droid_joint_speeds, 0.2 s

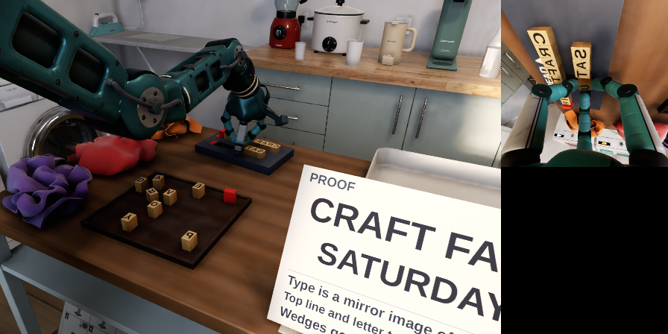R joints -1 44 57 -12 -59 -133, 707 28 48, 20 28 -94, -80 60 1, 19, tips 0 -19 153, 18 10 153, -12 7 150. Torso joints 689. Base. Camera 1 -355 406, 79 39 -47, 45 -89 2

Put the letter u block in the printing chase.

[0.02, 0.54, -1.01, 0.04, 0.06, -0.02, 0.97, 0.000, 0.000, 0.000, 0.000, 0.000, 0.000, 0.000, 0.000, 0.000, -0.001, 0.000, 0.000, 0.00]
